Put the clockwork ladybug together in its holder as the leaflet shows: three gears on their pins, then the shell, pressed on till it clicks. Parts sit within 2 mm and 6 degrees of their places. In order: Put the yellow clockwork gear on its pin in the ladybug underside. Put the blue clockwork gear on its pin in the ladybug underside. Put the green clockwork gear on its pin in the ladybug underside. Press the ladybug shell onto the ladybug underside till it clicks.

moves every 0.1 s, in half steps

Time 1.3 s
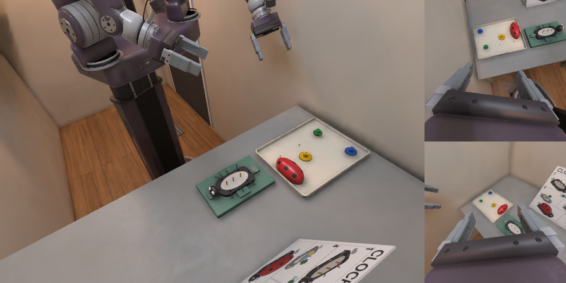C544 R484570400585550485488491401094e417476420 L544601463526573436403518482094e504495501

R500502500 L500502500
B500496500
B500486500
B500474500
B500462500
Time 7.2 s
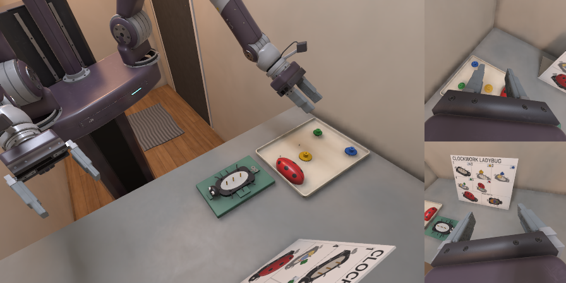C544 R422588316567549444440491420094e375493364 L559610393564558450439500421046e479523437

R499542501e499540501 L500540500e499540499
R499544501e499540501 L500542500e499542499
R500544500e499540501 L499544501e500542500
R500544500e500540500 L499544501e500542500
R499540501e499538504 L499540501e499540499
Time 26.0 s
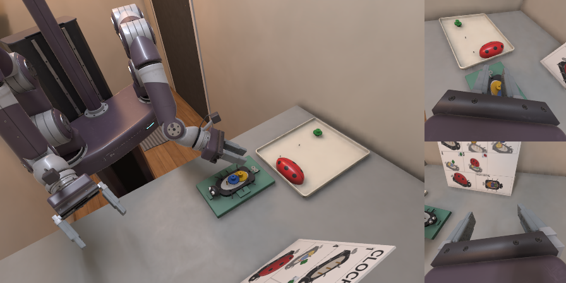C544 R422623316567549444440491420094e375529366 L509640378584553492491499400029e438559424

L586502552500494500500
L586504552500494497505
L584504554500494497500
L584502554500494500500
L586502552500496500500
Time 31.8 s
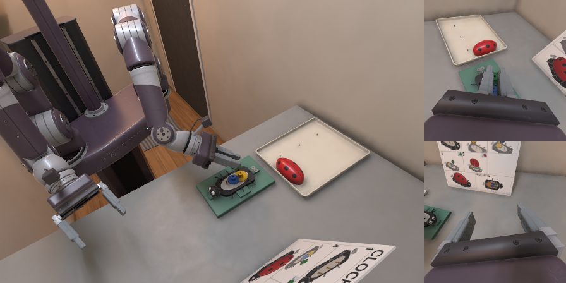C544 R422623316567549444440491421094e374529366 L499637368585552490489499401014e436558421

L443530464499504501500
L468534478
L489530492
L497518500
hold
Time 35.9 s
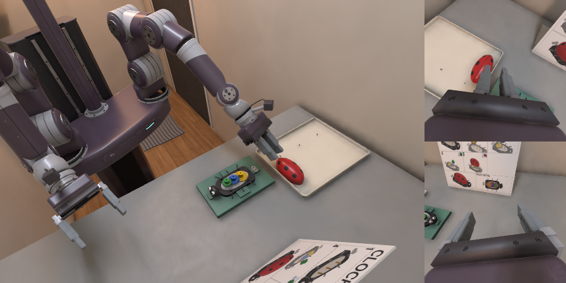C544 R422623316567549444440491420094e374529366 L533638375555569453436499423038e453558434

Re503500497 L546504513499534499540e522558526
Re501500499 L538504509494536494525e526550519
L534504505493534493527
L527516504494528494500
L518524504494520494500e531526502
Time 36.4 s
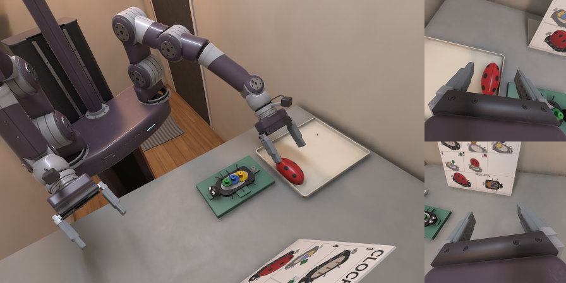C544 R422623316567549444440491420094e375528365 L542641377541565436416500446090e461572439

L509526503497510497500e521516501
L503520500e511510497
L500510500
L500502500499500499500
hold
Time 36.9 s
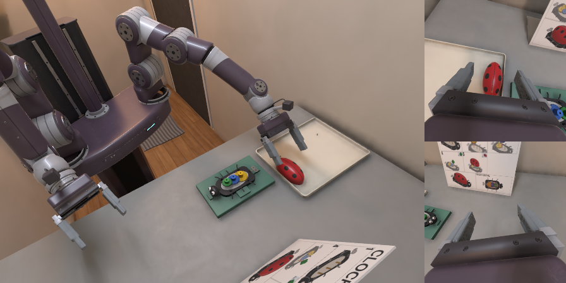C544 R422623316567549444440491420094e375528365 L543644377540564434414500448090e464574439

hold
hold
L499510499500500500497
L500520497501500501490
Re497500509 L503536494e517512491
L504546490500502500494e524516487
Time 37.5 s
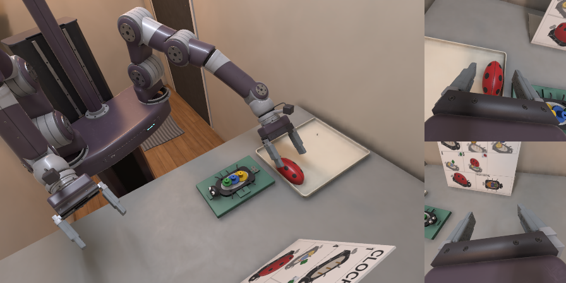C544 R422623316567549444440491421094e375529365 L543648376539565435414500448080e466576438

Re500500500 L503550491e521522490
L501544496500500500496e518522490
L501536499
L501526499
L500516500
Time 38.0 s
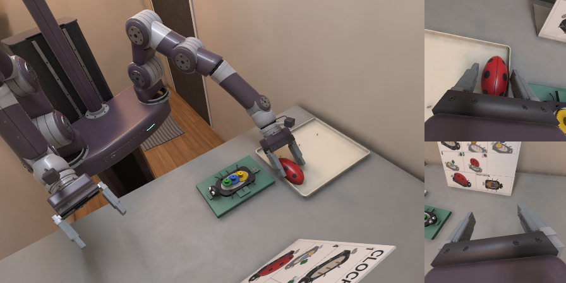C544 R422623316567549444440491420094e375528365 L544657374539564434414500449070e470581436

L497518503
L499518501
L499518501503500500481
hold
hold
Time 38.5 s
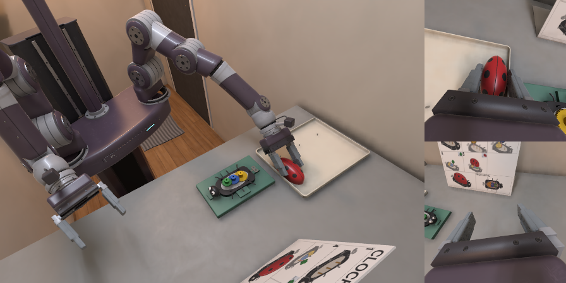C544 R422623316567549444440491420094e375529365 L544658374539563433414499449055e470582436

hold
L499516501506500500494
hold
hold
L499506501
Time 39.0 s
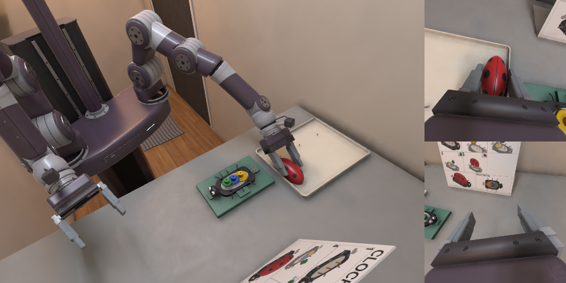C544 R422623316567549444440491420094e375529365 L544658374539564433414499449054e470581436

L499490501
L499462501
L497436500500498500500
L489434500503488503500
L480444498506476506500
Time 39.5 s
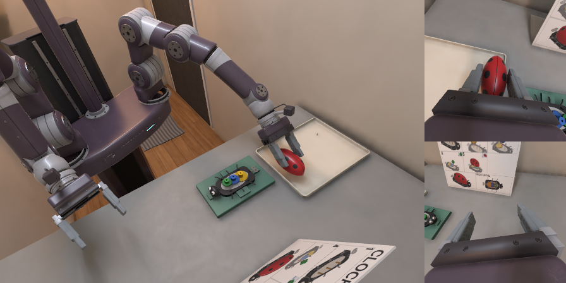C544 R422623316567549444440491421094e375528365 L543645375543566438418500443054e467571436

L476466496507470507500
L474486498507468507500
L473494496506466506500
L470496496507464504500
L467498496506464503500
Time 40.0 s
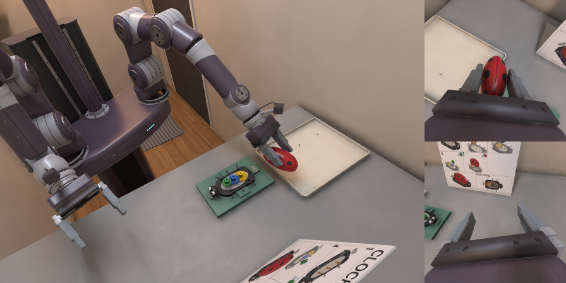C544 R422623316567549444440491421094e375528365 L535641373556571458440500420054e460558431

L465498496503464500500
L463498495501464499500
L463498495501464499500
L462500496501464499500
L460500495501464496500
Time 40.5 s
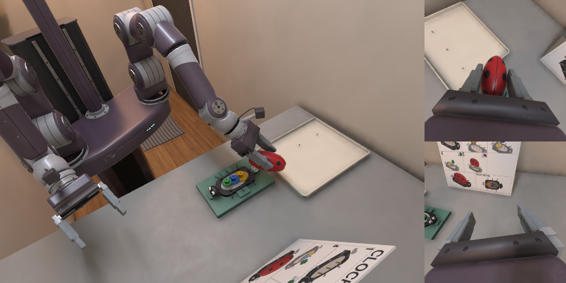C544 R422623316567549444440491421094e375528365 L525640372568571480471501404054e453553423

L460498495500466494500
L460498495499466496500
L459498494500464497500
L459498494501464496500
L457500495501464496500
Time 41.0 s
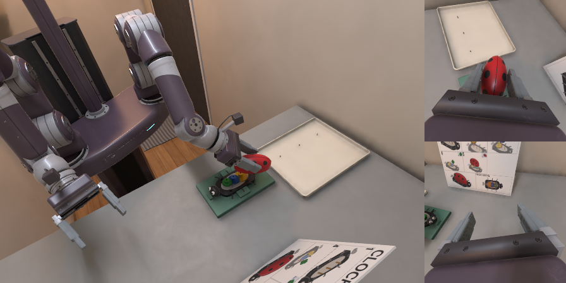C544 R422623316567549444440491421094e375528365 L514638370574567504504501400054e447554415

L457498495500464497500
L457498495500464497500
L457500495500464494500
L459500494500464494500
L460504495500466497500
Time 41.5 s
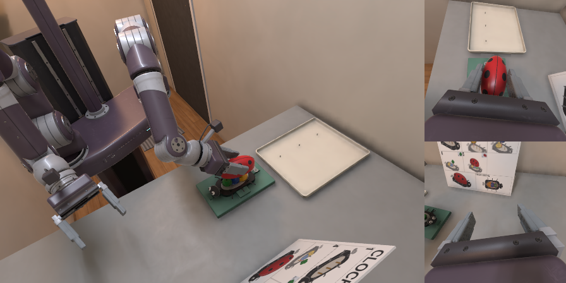C544 R422623316567549444440491421094e375528365 L502638369571565528537500407054e443559405

L463518495500470497500
L470532496500476497500
L482532499499486499500
L494528500
L499516501
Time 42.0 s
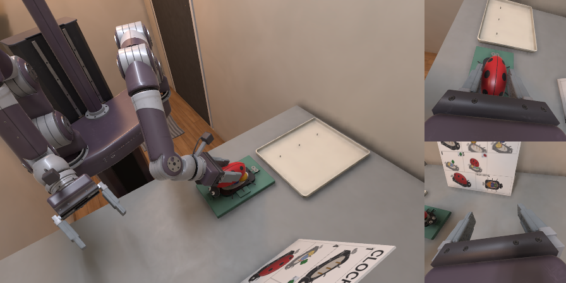C544 R422623316567549444440491420094e375528365 L497644368567564539551499414054e442566398

L500506503500500500500
hold
L500502500
hold
hold
L507504507500500500490
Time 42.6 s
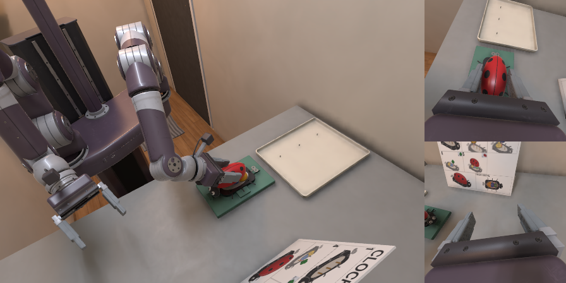C544 R422623316567549444440491420094e375528365 L497645368567564539551499414054e442567398

L514508511499500501500
L514514511
L511518508
L507522504
L501524501
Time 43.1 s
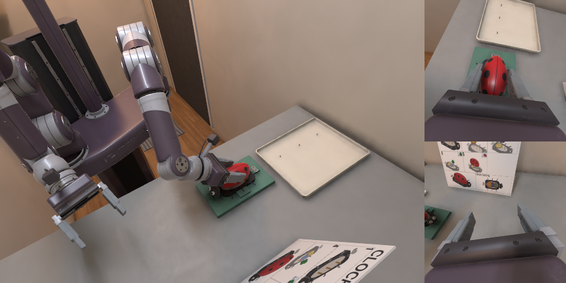C544 R422623316567549444440491420094e375528365 L500648370566564538551499414055e444568398

L499522501
L500518500
L500518500
L500518500
L500522500
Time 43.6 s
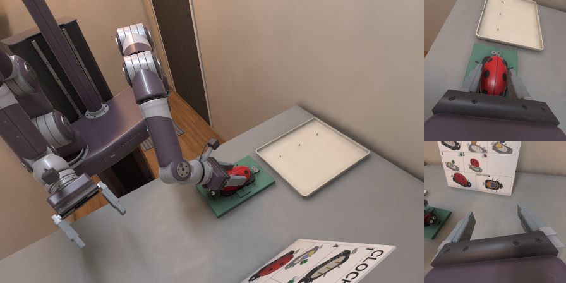C544 R422623316567549444440491420094e375528365 L500652370567564538551498414056e444571397

L500528500
hold
hold
hold
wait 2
L501514501
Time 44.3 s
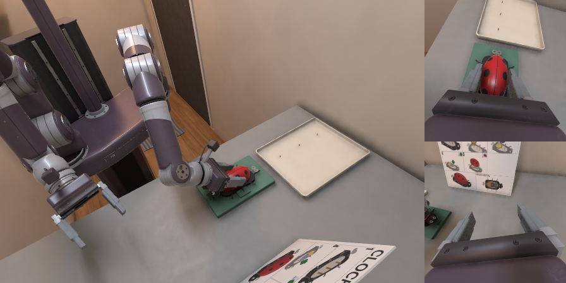C544 R422623316567549444440491420094e375529365 L500653370567563539551499414056e444572396

L501506501
L500500500
L500494500
L500492500
hold
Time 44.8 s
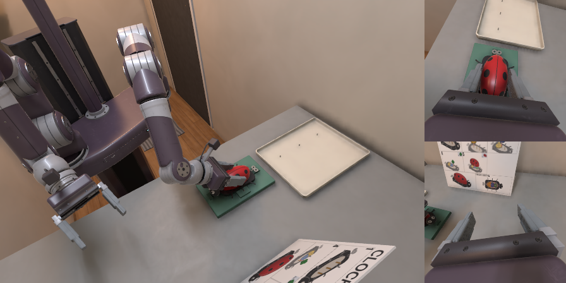C544 R422623316567549444440491420094e375528365 L500652370566564538551499414056e444570397

hold
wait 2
L500504500
L500508500
L500510500
L500508500
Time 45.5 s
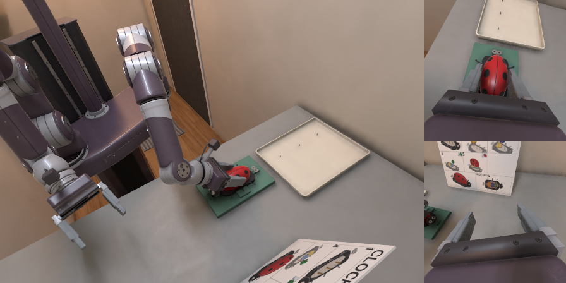C544 R422623316567549444440491420094e375528365 L500653370566564538551499414056e444571397

hold
L500504500499500501524
hold
L501504501
hold
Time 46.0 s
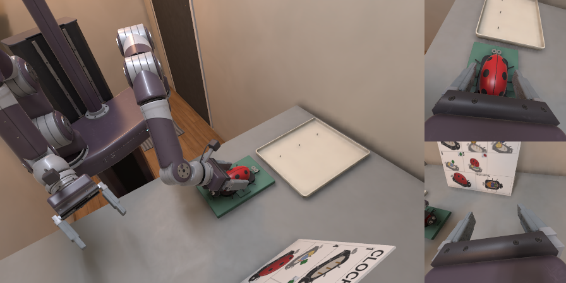C544 R422623316567549444440491420094e375528365 L500653370566564538551499414080e444571397

L499500501
L497492500
L496480499500500500508
L491462497
L487446499500502500504
